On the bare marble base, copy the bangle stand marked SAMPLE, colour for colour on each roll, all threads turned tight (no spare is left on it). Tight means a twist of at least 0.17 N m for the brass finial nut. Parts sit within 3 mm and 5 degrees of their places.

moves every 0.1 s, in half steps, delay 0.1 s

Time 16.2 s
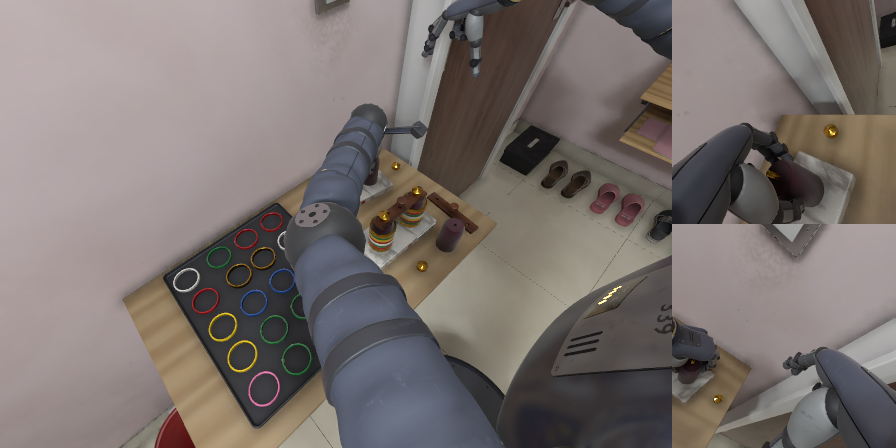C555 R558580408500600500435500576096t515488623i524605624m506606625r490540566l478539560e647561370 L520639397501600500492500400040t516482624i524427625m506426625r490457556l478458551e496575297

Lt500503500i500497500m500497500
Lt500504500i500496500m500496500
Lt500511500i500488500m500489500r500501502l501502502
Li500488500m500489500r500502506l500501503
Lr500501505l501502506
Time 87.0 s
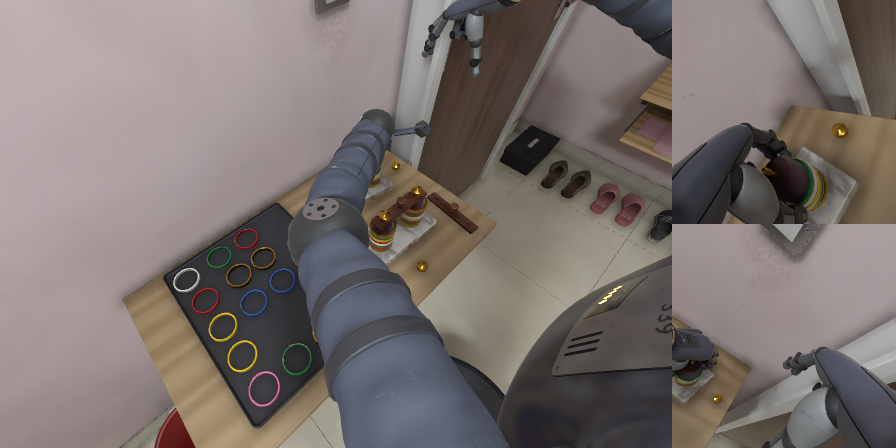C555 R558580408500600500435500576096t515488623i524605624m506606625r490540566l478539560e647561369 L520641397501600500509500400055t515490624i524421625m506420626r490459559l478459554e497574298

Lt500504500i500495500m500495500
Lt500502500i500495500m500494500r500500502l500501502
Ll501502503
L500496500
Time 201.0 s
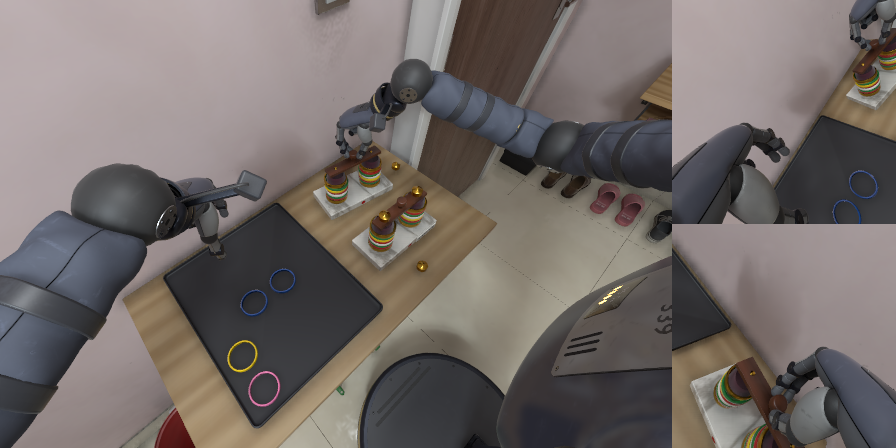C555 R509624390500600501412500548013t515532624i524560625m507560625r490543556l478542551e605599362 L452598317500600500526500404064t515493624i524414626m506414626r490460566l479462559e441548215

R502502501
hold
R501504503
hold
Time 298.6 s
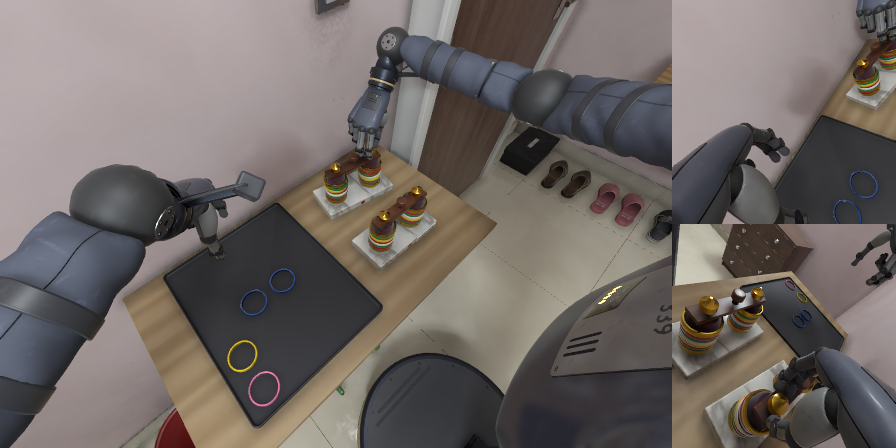C555 R520628397500600500448500415028t515525624i524569626m506568625r490540566l478539559e590580371 L452598317500600500526500404064t515493624i524414626m506414626r490460566l479462559e441547215

hold
Rt500505500i499494500m501495500
hold
Ri500494500
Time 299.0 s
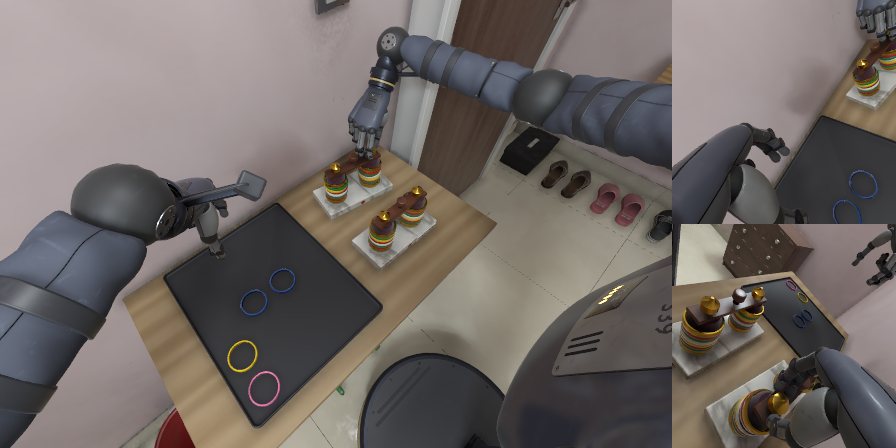C555 R520628397500600500448500415024t515527624i524566626m506566625r490540566l478539559e590580371 L452598317500600500526500404064t515493624i524414626m506414626r490460566l479462559e441547215

Rt500499500i500494500m500495500
Ri500499500m500495500
Rt500504499i499497499m499499499
Rt501511497i499496498m499498498r500501498l501500499
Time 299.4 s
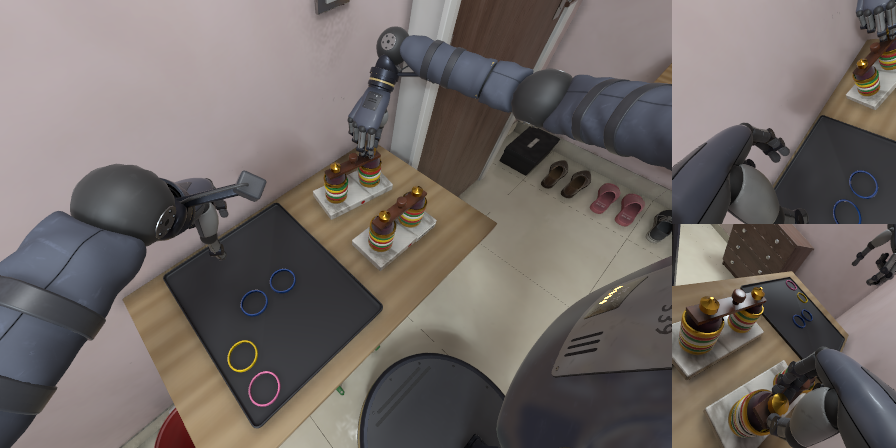C555 R520628397500600500448500415020t515527625i524562626m507562626r490540566l478539559e590580371 L452598317500600500526500404064t515493624i524414626m506414626r490460566l479462559e441547215

Rt502516495i499493497m499496497r500500497l501501497
R501500503500506500500t502515496m500495498
R500500500500528500500i499492498m500494498r500500497
R500500500500556500500t501512497r500500497l500500498
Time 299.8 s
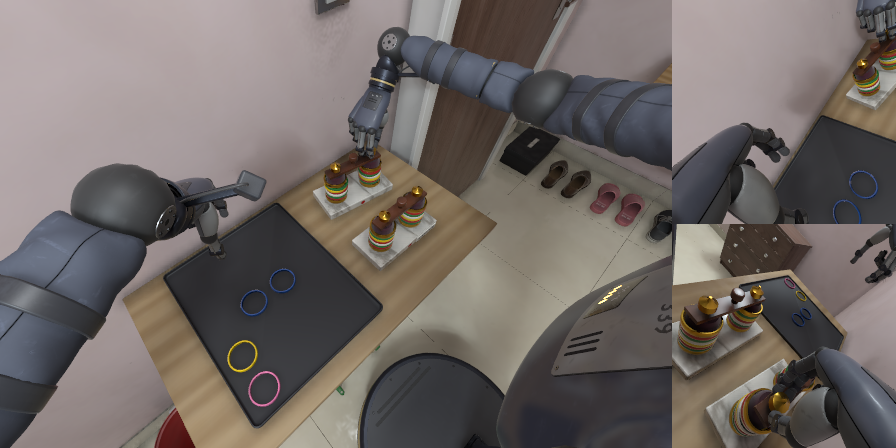C555 R520628397500600500444500417017t515530624i524562625m506563625r490540563l479540557e590580371 L452598317500600500526500404064t515493624i524414626m506414626r490460566l479462559e441547215

R502500501500578500500t501513497l500500498
R502500501500592500500m500495498r500500497l500500498
R502502501500598500500l500501498e588522492
R502502501502600501500
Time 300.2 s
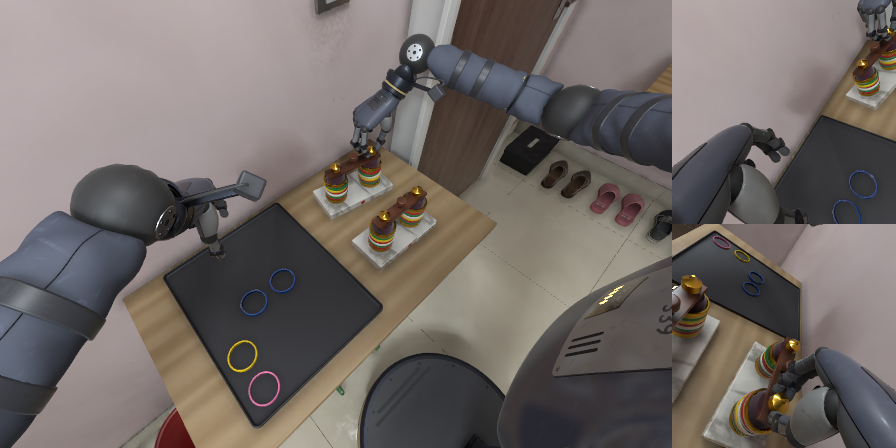C555 R520628397501600500410501456017t515530624i524562626m506562625r490540560l479540555e606587370 L452598317500600500526500404064t515493624i524414626m506414626r490460566l479462559e441547215

R500502500502596501500i498492497r500501498l500501498e549526482
R500502500499594502500e524536475
R499502502499598502500
R499502502500600500500r500501498l500501499
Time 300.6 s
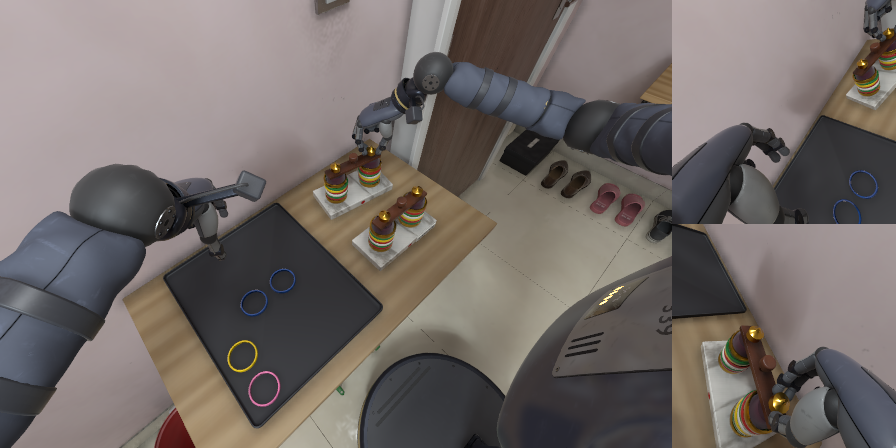C555 R520628397500600500407500536017t514530624i524562625m506563625r490541558l478541552e618592367 L452598317500600500526500404064t515493624i524414626m506414626r490460566l479462559e441547215

R499502502500600500500
R499502502500596500500
R499500502501582498500r499502499
R501500503501562498500
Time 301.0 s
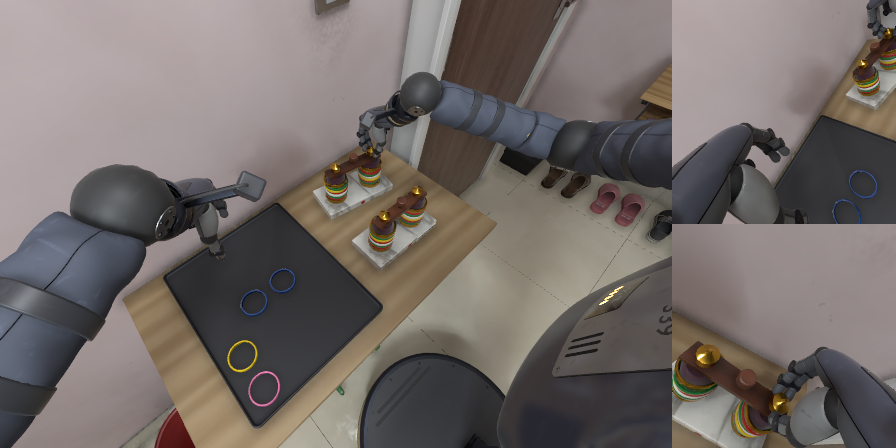C555 R520628397499600500454500589017t514530624i524562625m506563625r490542556l478542551e611599362 L452598317500600500526500404064t515493624i524414626m506414626r490460566l479462559e441547215

R501500503501534498500
hold
hold
Rt502509498i499495499m500496499
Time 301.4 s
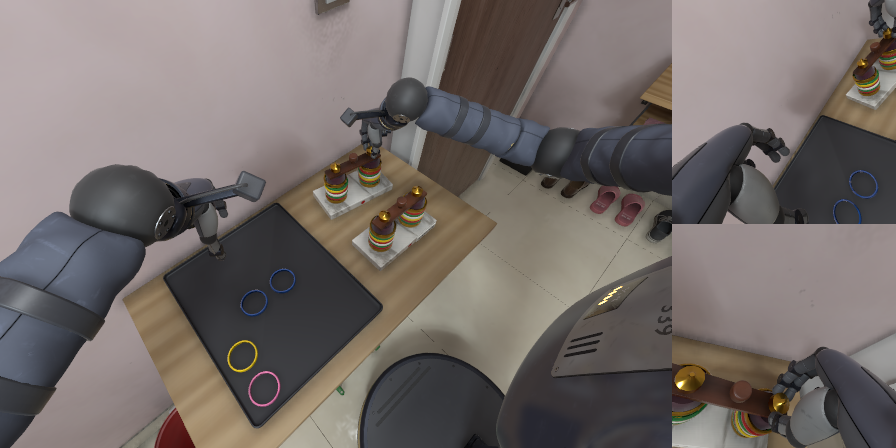C555 R520628397500600500474500596017t514530624i524562625m506562625r490543556l478542551e604602360 L452598317500600500526500404064t515493624i524414626m506414626r490460566l479462559e441547215

R501500503501494498500t500503500i500498500m500499500
R501500503501474498500t500499500i500501500m500501500
R501500503498450499500t500498500i500502500m500503500
R502500501498426499500t500497500i500504500m500504500
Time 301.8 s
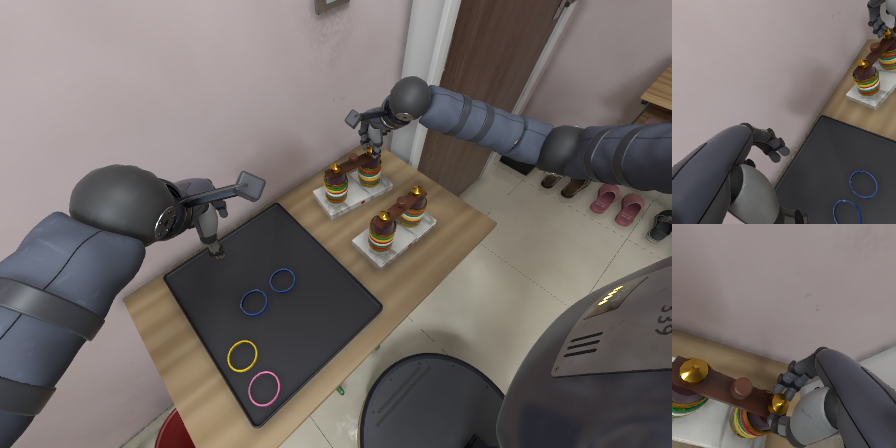C555 R520628397501600501466499594019t514528625i524562626m506563625r489543556l478542551e606601361 L452598317500600500526500404064t515493624i524414626m506414626r490460566l479462559e441547215

R500498500500408500500i500504500m500504500
R500498500499400502500t500498500
R500498500497400501500i500502500r500499502l500499501
R500498500497402501500m500501500r501496503l501497503
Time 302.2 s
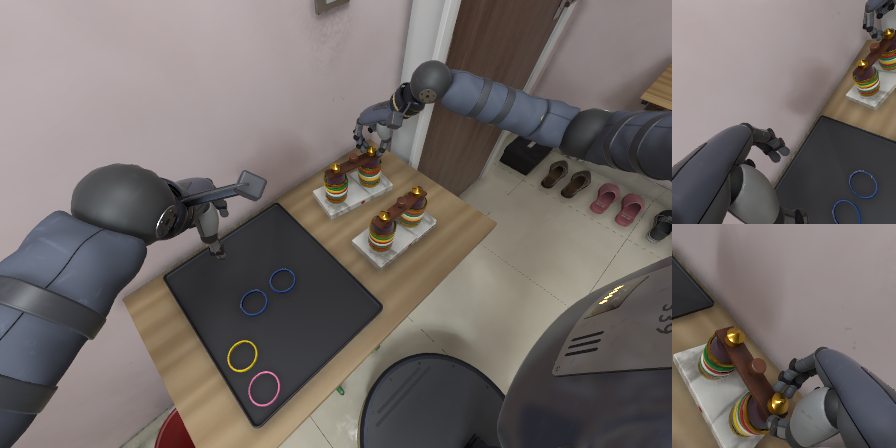C555 R520628397501600500412501547027t514525625i524567626m506567625r489543556l478542551e616595365 L452598317500600500526500404064t515493624i524414626m506414626r490460566l479462559e441547215

R500498500499404502500r500499505l500499503
R499498502499404502500t501500500i500501500r500499503l501498505
R498500499497402501500r500501505
R498500499497400501500r500499505l500500503
